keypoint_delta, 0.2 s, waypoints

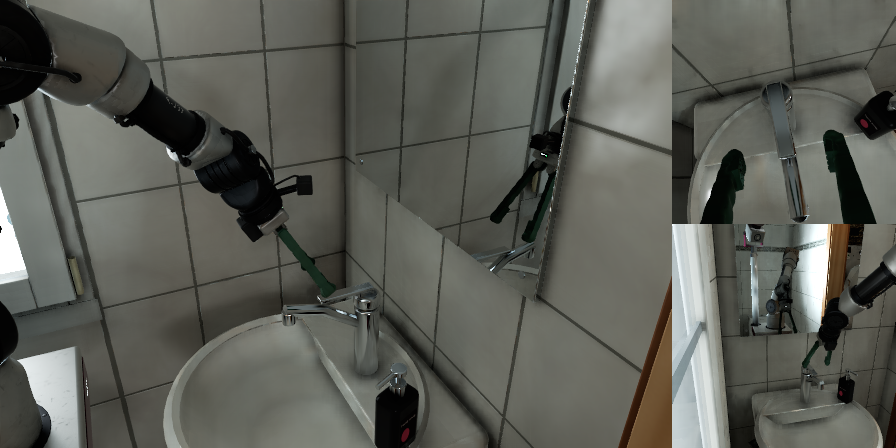R -40 501 795, 47 86 20, 40 -1 -92, 77. Camera 1596, -1 45 89, 100 1 0

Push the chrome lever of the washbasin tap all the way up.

R522549510507499480490500518
